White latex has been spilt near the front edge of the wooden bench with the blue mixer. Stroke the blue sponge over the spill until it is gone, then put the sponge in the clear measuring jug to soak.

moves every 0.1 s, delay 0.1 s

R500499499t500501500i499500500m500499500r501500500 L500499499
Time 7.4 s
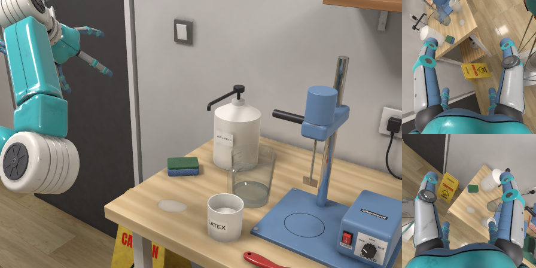C525 R434567493528564571584520449126t500428623i572500623m500572623r428500623e437584406 L352588562571563470463498407126t500573623i573500623m500427623r427500623e266593616

Rt500504500i496500500m500495500r504500500
Rt500519505m500479505
R499499500t500520505i495500501m500479505r505500501
Rt500519503i494500500m500479503r506500500
Rt500512500i493500500m500479501r507500500
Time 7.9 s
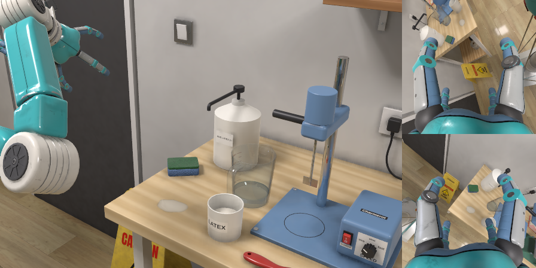C525 R434567493528564571584520449096t500445628i567500624m500555628r433500624e437584406 L352588562571563470463498407126t500573623i573500623m500427623r427500623e267593616

Rt500508499i494500500m500479499r506500500
Rt500508498i493500500m500480498r507500500
Rt500509498i493500500m500480497r507500500 L499499500
Rt500510497i493500500m500481495r507500500
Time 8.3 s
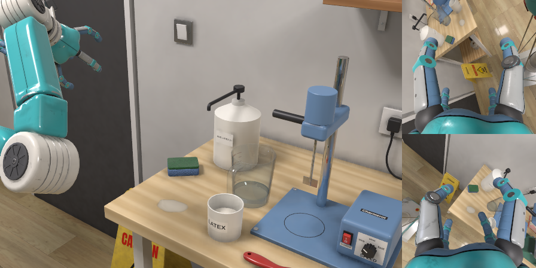C525 R434567493528564571584520449056t500459626i558500624m500528626r442500624e437584406 L352588562571563470463497407126t500573623i573500623m500427623r427500623e266593616

Rt500508497i495500499m500481493r505500499
Rm500482492
Rm500483491
Rm500484490
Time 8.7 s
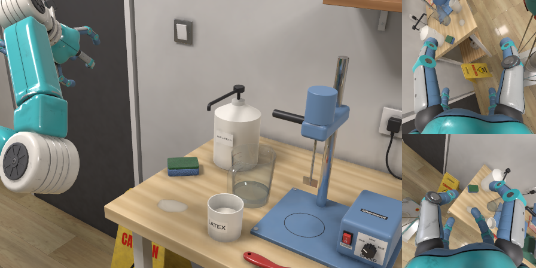C525 R434567493528564571584520449029t500467623i553500623m500509619r447500623e437584406 L352588562571563470463497407126t500573623i573500623m500427623r427500623e266593616

Rm500485488
Rm500486487
R499498499m500487486
R499497499m500489486
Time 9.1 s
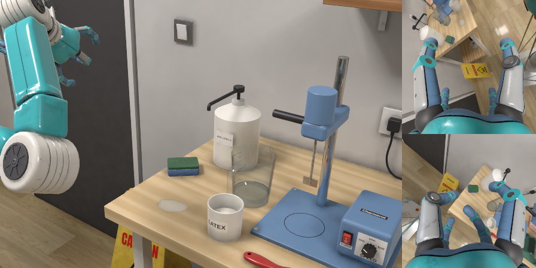C525 R434567493528564571584520449011t500467623i552500623m500492606r448500623e437584406 L352588562571563470463497407126t500573623i573500623m500427623r427500623e266593616

Rm500492488
Rm500495490
Rm500498492
R501501500501499500500m500499496
